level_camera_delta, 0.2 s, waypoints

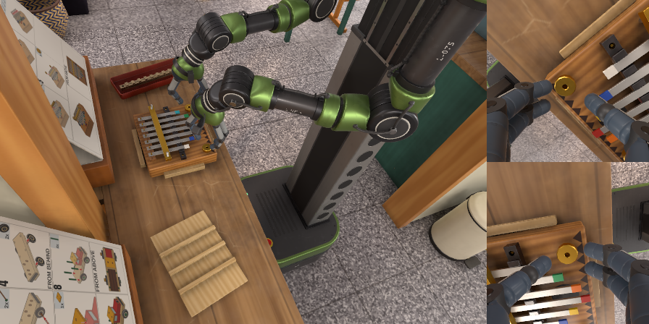R -84 721 748, 1 100 0, 95 -1 30, 35, tips 0 -26 145, 12 25 146, -12 25 146. L -20 720 591, 0 100 0, -92 0 39, 35, tips 0 27 146, 12 -25 147, -12 -26 147. Base. Camera 808, 10 81 58, 99 -12 0

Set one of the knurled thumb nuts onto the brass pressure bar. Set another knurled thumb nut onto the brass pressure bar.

R499507497499501501499t500500500i500500500m500499500 L500507498500500500501t500500500i500500500m500500500 B500500500
